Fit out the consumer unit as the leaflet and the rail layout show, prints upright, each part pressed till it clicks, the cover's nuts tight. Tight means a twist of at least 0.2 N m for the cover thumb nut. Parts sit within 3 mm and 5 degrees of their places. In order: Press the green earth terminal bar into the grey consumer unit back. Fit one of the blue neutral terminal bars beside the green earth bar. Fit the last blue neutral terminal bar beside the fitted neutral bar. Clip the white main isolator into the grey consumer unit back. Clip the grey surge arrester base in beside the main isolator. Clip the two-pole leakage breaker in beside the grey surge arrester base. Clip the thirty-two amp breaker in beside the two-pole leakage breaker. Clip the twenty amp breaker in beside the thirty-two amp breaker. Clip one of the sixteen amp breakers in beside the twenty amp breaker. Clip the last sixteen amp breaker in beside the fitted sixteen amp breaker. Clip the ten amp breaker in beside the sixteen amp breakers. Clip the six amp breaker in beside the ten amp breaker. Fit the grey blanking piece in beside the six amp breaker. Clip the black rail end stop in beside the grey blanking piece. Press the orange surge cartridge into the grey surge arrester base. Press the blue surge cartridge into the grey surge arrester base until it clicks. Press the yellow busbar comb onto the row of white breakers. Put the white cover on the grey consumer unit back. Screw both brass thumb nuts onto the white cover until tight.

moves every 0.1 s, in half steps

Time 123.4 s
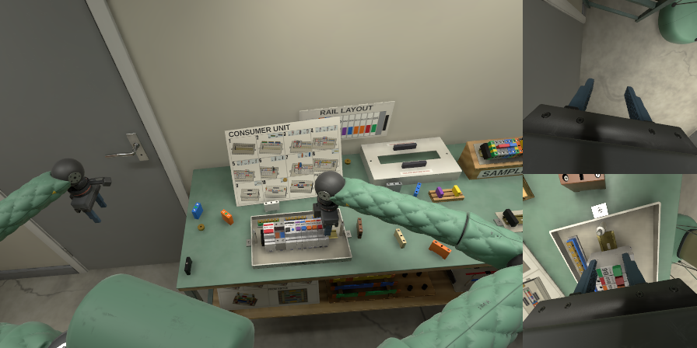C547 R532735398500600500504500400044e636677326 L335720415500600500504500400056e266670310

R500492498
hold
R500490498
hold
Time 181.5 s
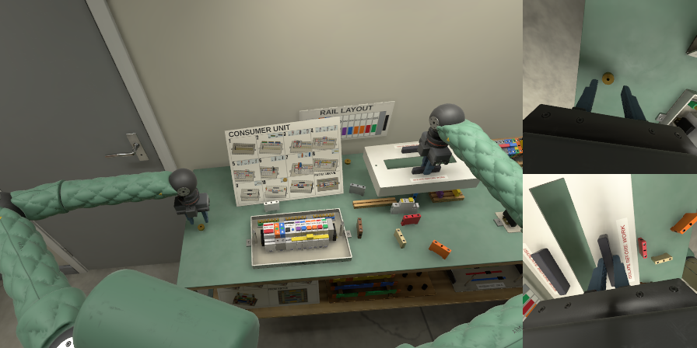C547 R617709429500600500505500400013e646668306 L421737413500600500600500508043e301664377

R413496423
R395498440
R382498452500500500500e499498510
R376498456e494496523
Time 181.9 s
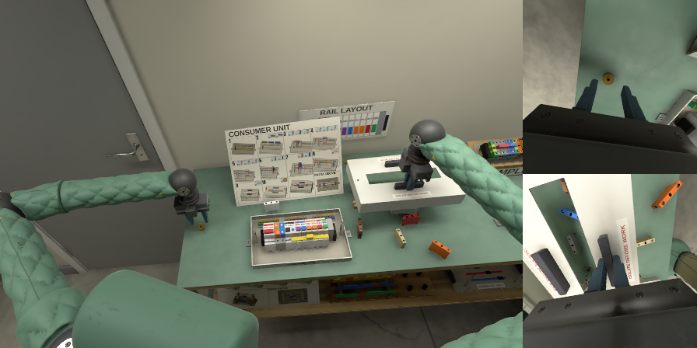C547 R596709415500600500504500400013e647668300 L421738413500600500600500508043e301664377

R376496458e489500529
R376496458e489502535
R372496457e486498545
R374496458
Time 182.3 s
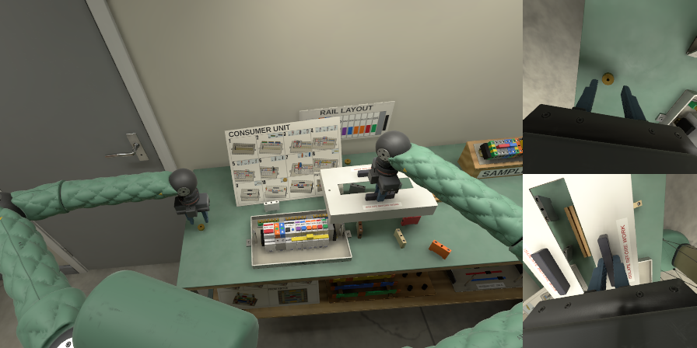C547 R571709406501600500504500400013e646668305 L421738413500600500600500508043e301664377

R372496457
R376496458
R372496455
R376496458e466500577
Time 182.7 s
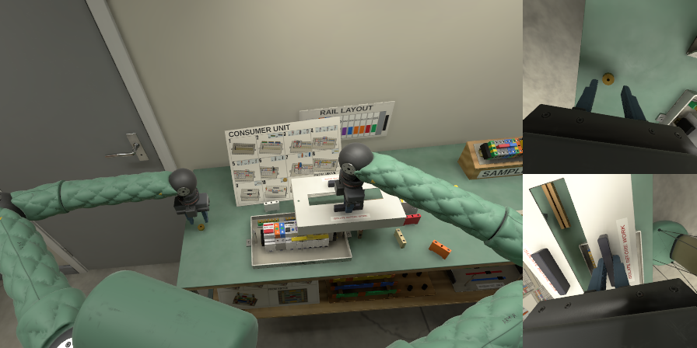C547 R548709398501600500504500400013e641668317 L421738413500600500600500508043e301664377

R376496458e460498582
R380498458e453494586
R387500461
R403500466
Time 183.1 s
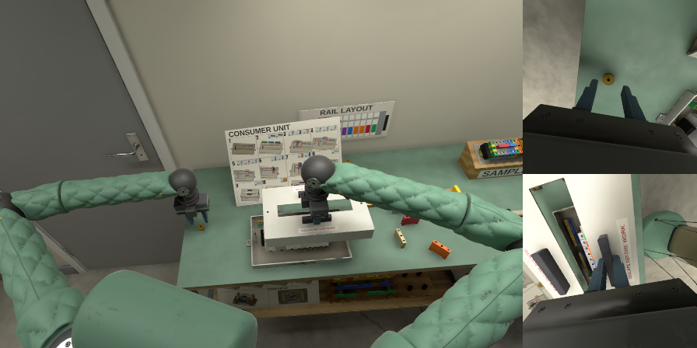C547 R519709388501600500504500400013e632666334 L420738413500600500600500508043e301664377

R434520475
R459538484
R481552490
R494554495
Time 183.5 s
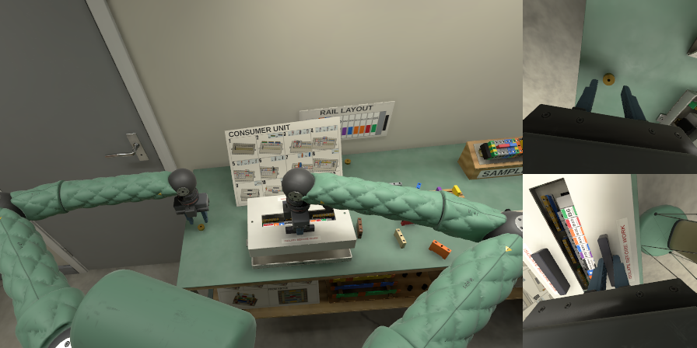C547 R509717384500600499505499400013e627670341 L420738413500600500600500508043e301664377

R500540498e498522502
R500520498e498510502
hold
hold
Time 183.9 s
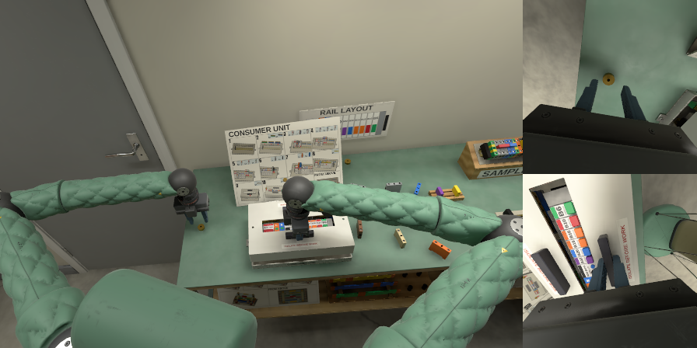C547 R509724384500600499505499400013e627673342 L420738413500600500600500508043e301663377

hold
R502496498
hold
hold
R502496498
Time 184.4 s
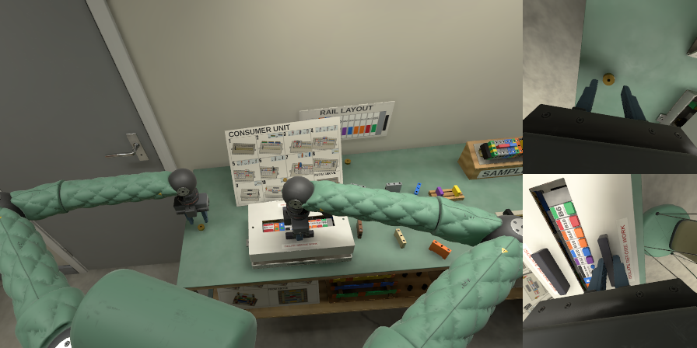C547 R509724384500600499505499400013e627673341 L420738413500600500600500508043e301664377

R504496496
R504496496502502500500
hold
R502496498502500500500
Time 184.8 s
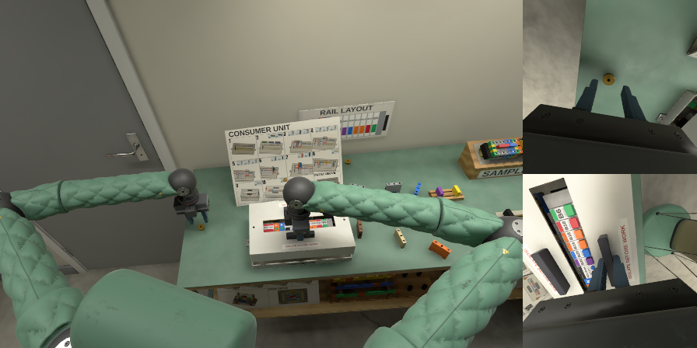C547 R509724384500600500504500400013e627673341 L420738413500600500600500508043e301664377

hold
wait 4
R498500498
R498504498
R498510498
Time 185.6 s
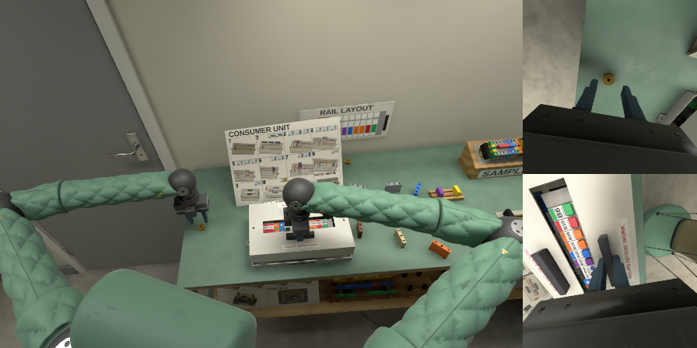C547 R509725384500600500504500400013e627674341 L420738413500600500600500508043e301664377

R500516498
R500518498
R502516498
R502514498
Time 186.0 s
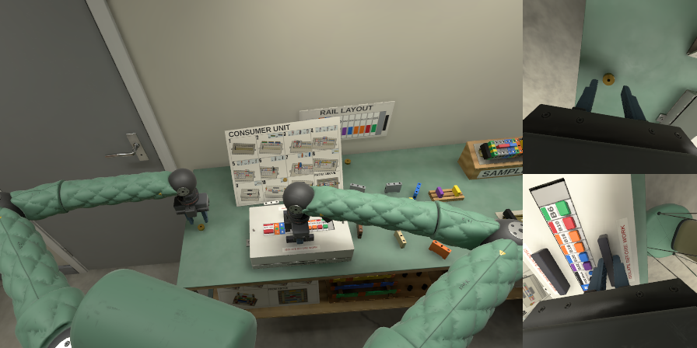C547 R509729384500600500504500400013e627676341 L420738413500600500600500508043e301664377

R500512498
hold
R502504496
hold
hold
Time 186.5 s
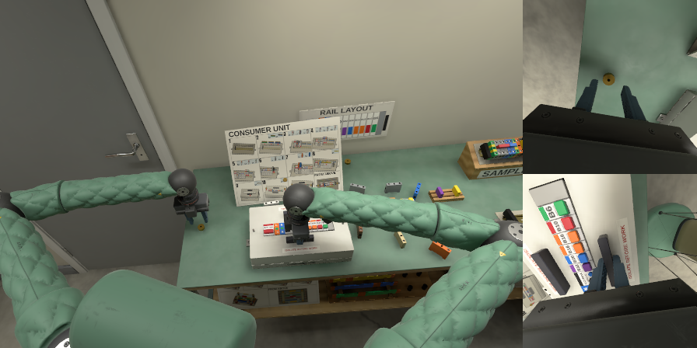C547 R509730384500600501504501400013e627677340 L420738413500600500600500508043e301664377

R502506496498500500517
hold
hold
hold
R500498498
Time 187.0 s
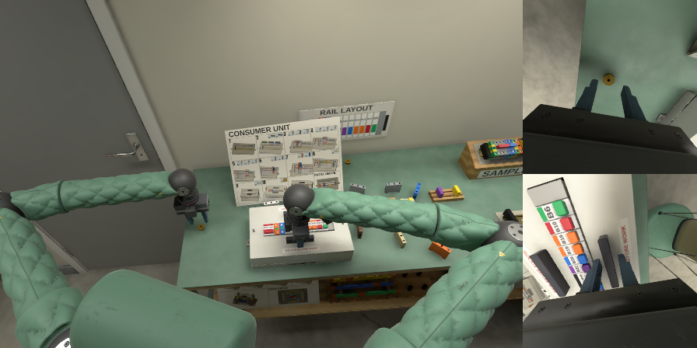C547 R509731384500600500504500400030e627678340 L420738413500600500600500508043e301664377

R500488498
R500474496
R500452496
R502438498e500468504
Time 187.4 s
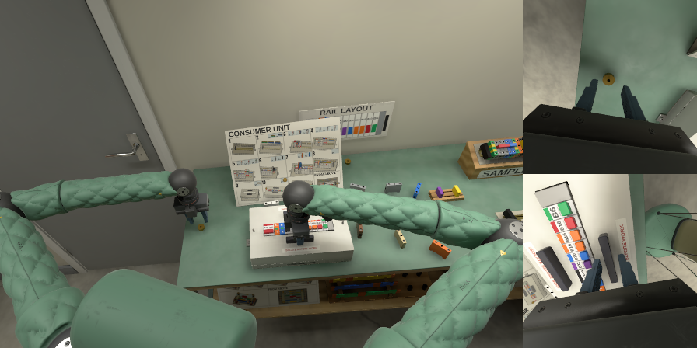C547 R509726384500600500504500400030e627675341 L420738413500600500600500508043e301664377

R504450500500498500500
R510476503500496500521
R525490512500490500500
R546496525500484500500
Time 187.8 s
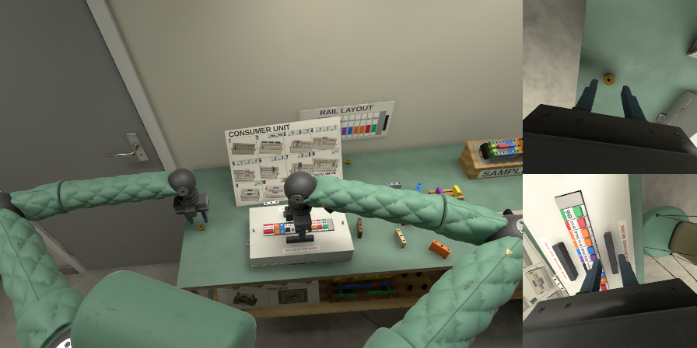C547 R511719385500600500508500400037e628671339 L420738413500600500600500508043e301664377

R571498539500474500500
R590500549500466500500
R601498558500462500500
R608498563500458500500e529498451
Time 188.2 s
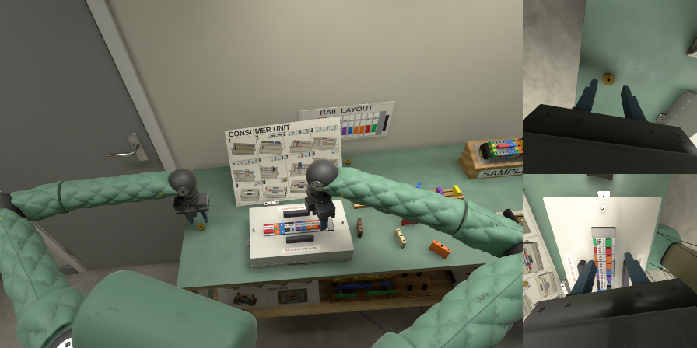C547 R528719396500600499530500405051e635672329 L420738413500600500600500508043e301664377

R612496565502458500500
R610496565502458500500
R606498563500458498500
R610498567500456498500
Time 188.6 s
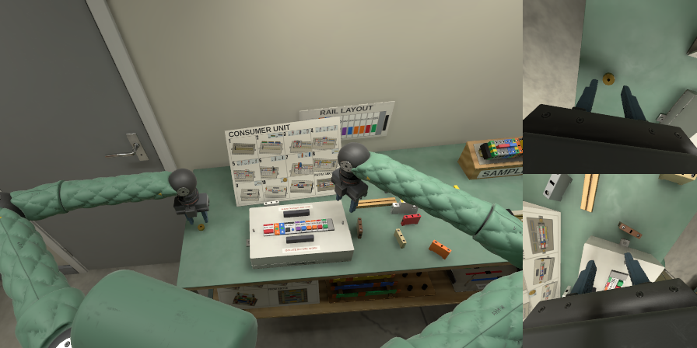C547 R552719411500600499558500419051e640671320 L420738413500600500600500508043e301664377

R604498564502458500500
R604496566502456500500e500500500
R588496571502458498500e490494523
R568496581500458498500
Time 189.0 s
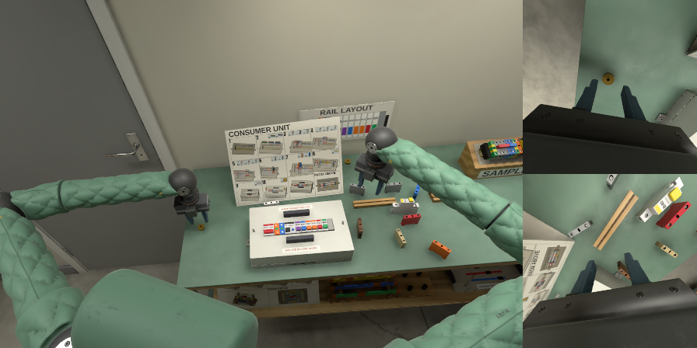C547 R574719426499600500581500441051e640671318 L421737413500600500600500508043e301664377

R537496594500458498500
R512496608502456498500
R489498615502456498500
R476498620502458498500
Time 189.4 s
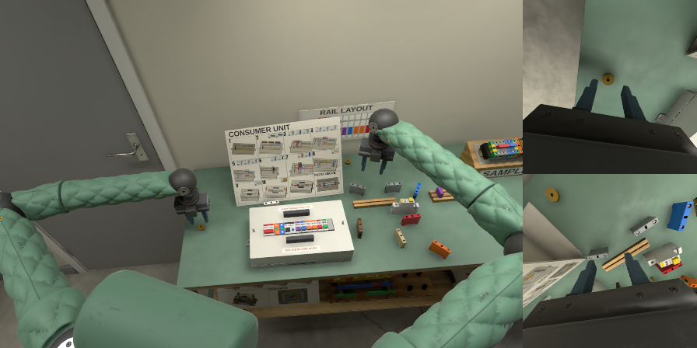C547 R579719448500600499595500469051e632671333 L421738413500600500600500508043e301664377

R468496623502458500500
R468498619502458500500e410498616
R471506612502462498500e409498606
R472516598502466498500
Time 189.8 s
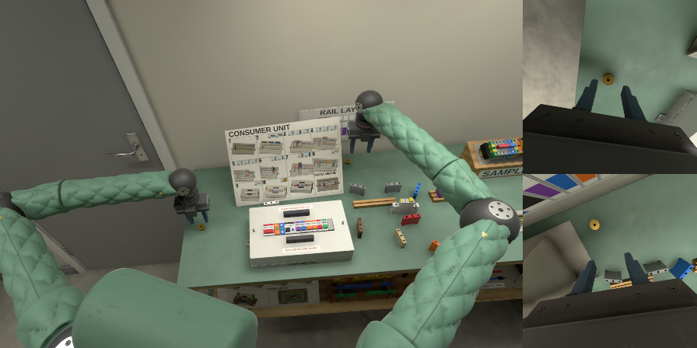C547 R573720474499600499600501498051e616670354 L420738413500600500600500508043e301664377

R479540570502474498500
R485556547502484498500
R492566521502492500500
R495562508
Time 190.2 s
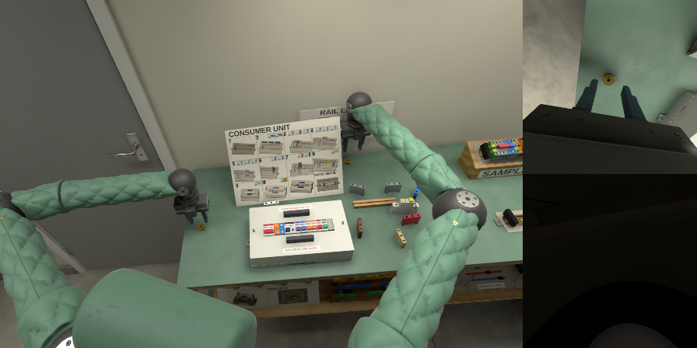C547 R570732485500600499599500512051e607675363 L420738413500600500600500508043e301664377

R500540500
R498522498
R498506498
hold
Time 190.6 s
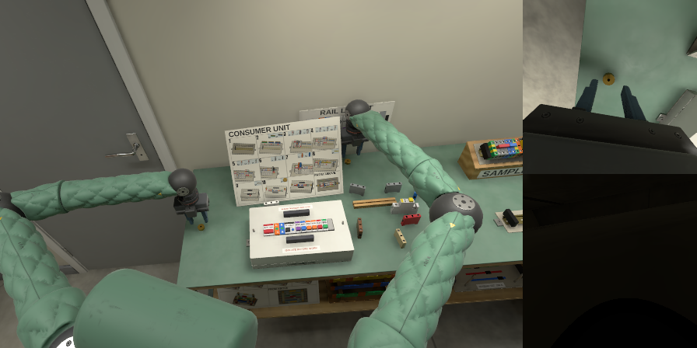C547 R570738486500600500599500512051e606678363 L420738413500600500600500508043e300664376

hold
R500504496 L500506498
R500514496 L498516496
R500534496500502500500 L498534496
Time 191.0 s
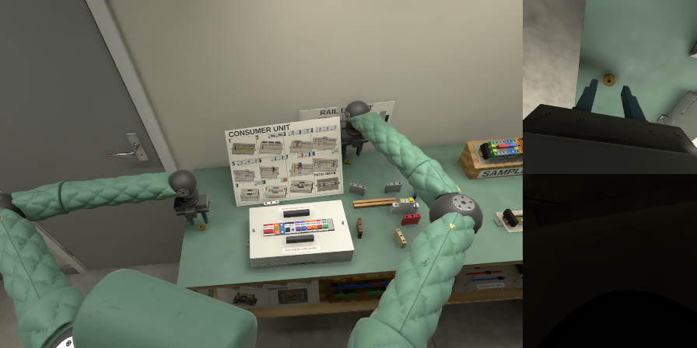C547 R570740486500600500599500512051e606679363 L420740413500600500600500508043e300665376

R498546496 L500546496
R500540496 L500540498e515516513
R500524498500500500460 L500524498500502500460
R500506498500500500460 L502506498502502500460
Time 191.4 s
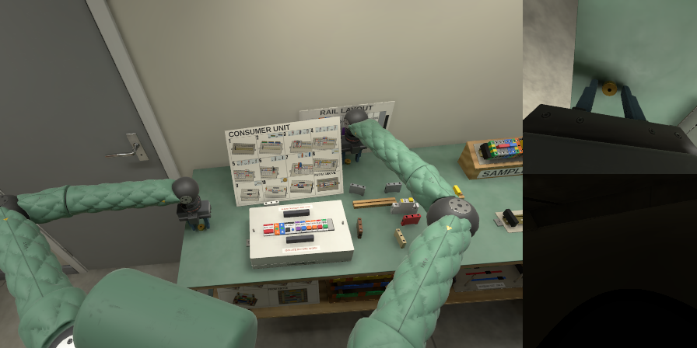C547 R570748485500600500599500511051e606682363 L420748413500600500600500508043e301668377

R500500496500500500460 L500500496502500500460
R500496498500500500460
R500496498500500500472 L500496498500500500476
hold
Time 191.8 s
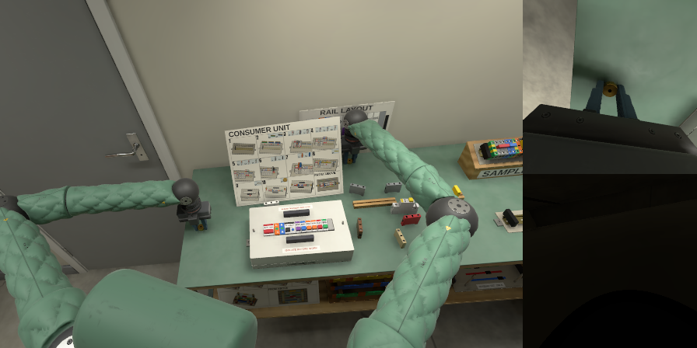C547 R569748485500600500599500511025e606683363 L420748413500600500600500508024e301668377

hold
R502486498 L502486498
R502472496 L502470496
R500440496 L507440495500498500500
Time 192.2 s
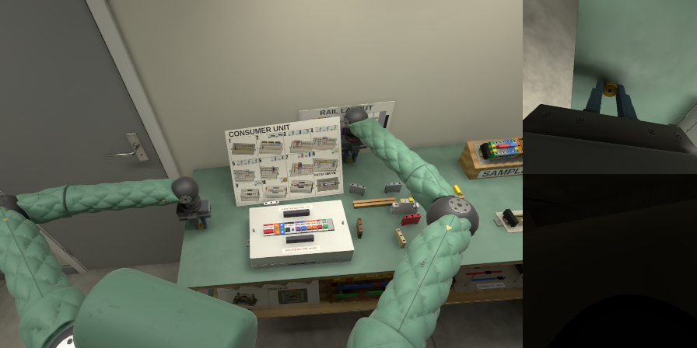C547 R570746485500600499599500511025e606681363 L420746413500600500600500508024e301667377

R500412498 L515410491500496500500e515466512
R500392496 L536396483500490500500e528458525
R503388492 L561400476500482500500e550458543
R506388482 L588428464500476502500e578466566
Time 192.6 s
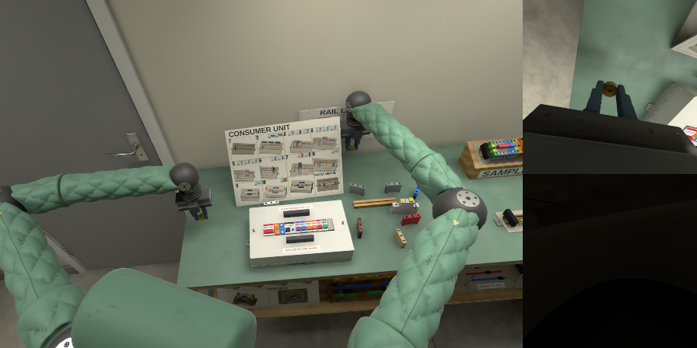C547 R570725485500600500599500511025e607672363 L427726410501600501599499515024e305659380

R509392467500500500500 L609458456498470502500e595474578
R514396439 L621482452498466500500e609482581
R517412411 L621494450500466500500
R523440390 L617494449500466500500
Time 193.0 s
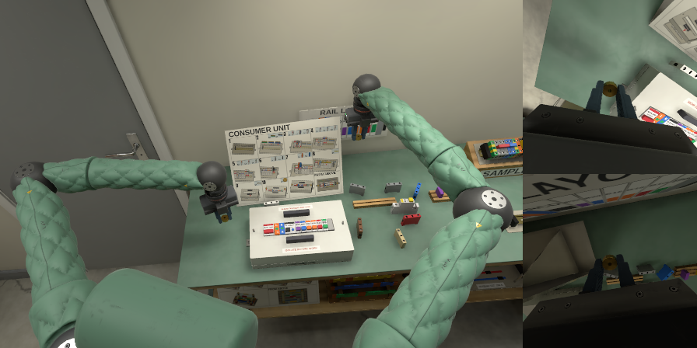C547 R572705474500600500599500511025e616664354 L451721401500600500593500538024e326653396

R526468376 L611496453500468498500
R527490372e564504416 L588498462500474498500
R520498373 L563498474500482500500
R510498378 L534500485500488500500
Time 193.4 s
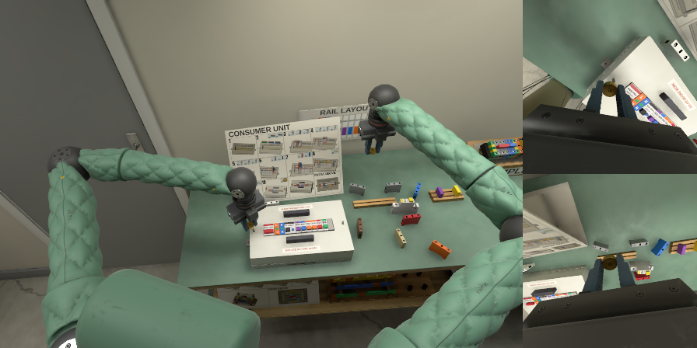C547 R578701447500600501599500512025e632663333 L471721394499600500584501555024e347652407

R495498383 L513504493
R469498388 L500508498500498498500
R444498398e520504460 L496510498
R422500410498498500500e508498483 L496508498
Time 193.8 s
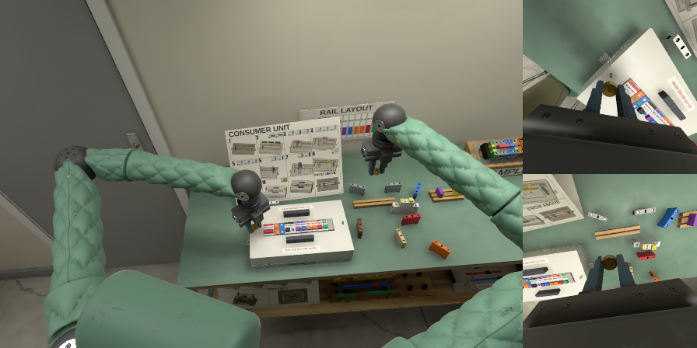C547 R574701424500600501599500511025e640664318 L473723393500600500582500557024e349653408

R406504414
R399520420
R405534426
R421558440
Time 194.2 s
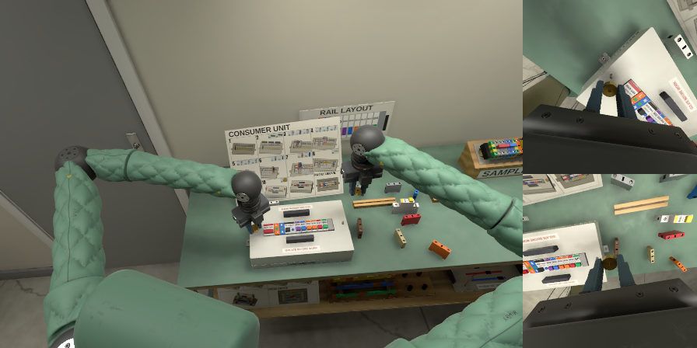C547 R555705407501600500599499512025e641665317 L473724393500600500582500557024e349653408

R442574456
R463578472e495532512
R479566486e497524508
R491540493
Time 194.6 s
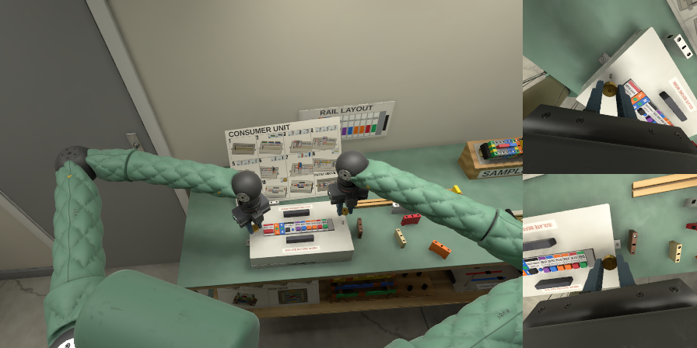C547 R547720401500600500599500512025e641671317 L473724393500600500582500557024e349653408

R494522495
hold
hold
hold
hold
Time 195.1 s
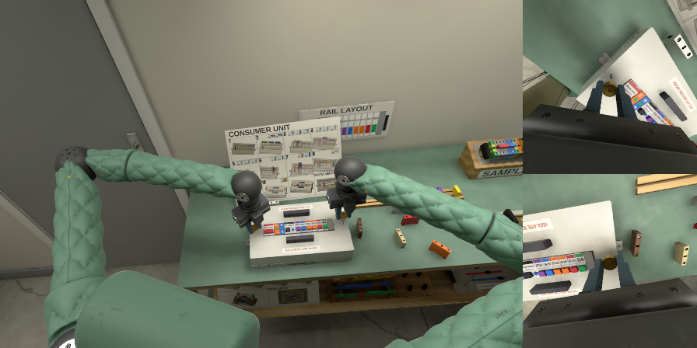C547 R546724400500600500599500512025e641672317 L473724393500600500582500557024e349654408

hold
R496496500 L496498500
L494498499
R496496500
hold
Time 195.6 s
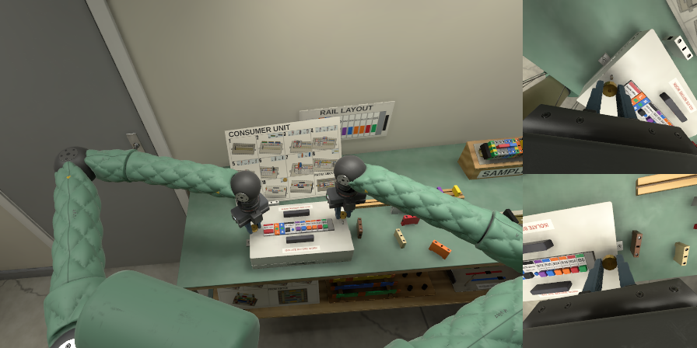C547 R546724401500600500599500512025e641672318 L473724393500600500582500557024e349654408

hold
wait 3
R497498492 L495498506e502498500
R498500484 L491500511
R500502484 L491502509
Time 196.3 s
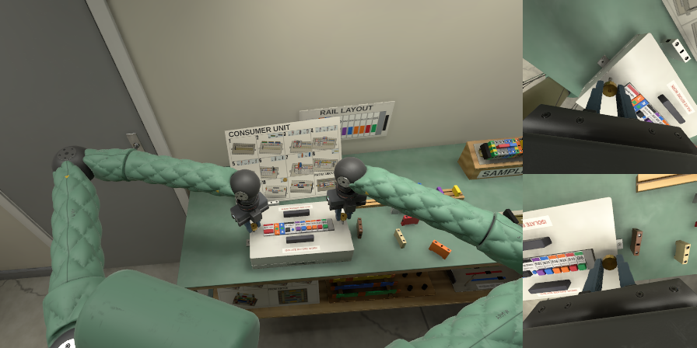C547 R546724399500600500599500512025e641672317 L472724395500600500582500557024e348653408

R499504490 L493506505
R497506494 L496506504
R498508498 L498508500
R498508498 L498510498
